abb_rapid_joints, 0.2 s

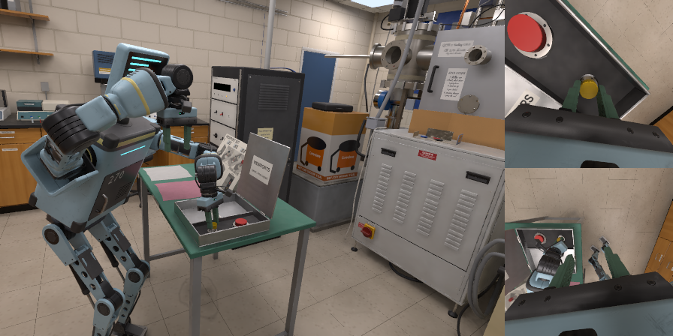R joints 151 39 -87 85 -62 116 -92, 467 -234 404, 0 0 -100, -56 -83 0, 56. L joints 106 5 -85 80 -109 87 -124, 535 -50 52, 17 -5 -98, -32 -95 -1, 30. Torso joints 420. Base. Camera 846 -1036 625, -16 94 -30, 98 19 8
T_ROB_R: MoveAbsJ [150.8,38.8,-87.3,85.3,-62.3,115.7,-92.2], vmax, fine, tool0;
T_ROB_R: g_MoveTo 55.6;
T_ROB_L: MoveAbsJ [105.7,4.6,-85.0,80.0,-109.0,87.0,-123.7], vmax, fine, tool0;
T_ROB_L: g_MoveTo 30.5;
Set_torso [419.7];
Set_base [0.0,0.0,0.0];

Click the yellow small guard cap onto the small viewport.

T_ROB_L: MoveAbsJ [105.6,4.8,-85.1,80.5,-109.2,87.0,-123.3], vmax, fine, tool0;
T_ROB_L: g_MoveTo 0.0;
Set_base [0.1,-0.2,0.0];
